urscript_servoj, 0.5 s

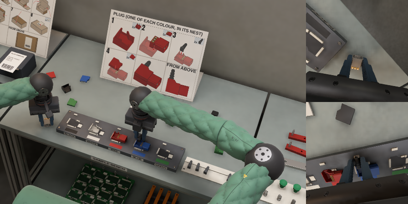R joints 111 26 -105 104 106 -80 74, 724 19 40, 0 0 -100, 0 -100 0, 20. L joints 94 69 -86 118 94 -96 -100, 661 390 19, 0 0 -100, -52 85 0, 26. Torso joints 463. Base. Camera -426 -402 1532, 65 21 -73, 36 -93 5
servoj([1.9302, 0.4550, -1.8388, 1.8130, 1.8529, -1.3947, 1.2873]) # right
rq_move(210) # right
servoj([1.6360, 1.2076, -1.5037, 2.0510, 1.6428, -1.6717, -1.7449]) # left
rq_move(195) # left
set_torso([0.463])
set_base([0.000, 0.000, 0.0000])

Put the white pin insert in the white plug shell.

servoj([1.9849, 0.5051, -1.8117, 1.8228, 1.9052, -1.4509, 1.2376]) # right
servoj([1.6414, 1.2052, -1.4994, 2.0493, 1.6494, -1.6796, -1.7433]) # left
rq_move(223) # left
set_torso([0.461])
set_base([0.000, 0.000, -0.0004])
